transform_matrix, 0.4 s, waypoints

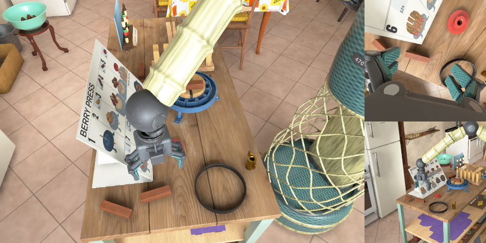R 874 72 127, 0 -1 -100, -100 3 0, 110. Base. Camera 908 414 726, -19 -61 -77, -95 32 -1
matrix: -0.030 -1.000 -0.002 0.874 -1.000 0.030 -0.007 0.072 0.007 0.002 -1.000 0.127; gripper: 0.110
base: 0.000 0.000 0.000

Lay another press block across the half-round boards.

matrix: -0.010 -1.000 0.013 0.894 -1.000 0.010 -0.001 0.100 0.000 -0.013 -1.000 0.057
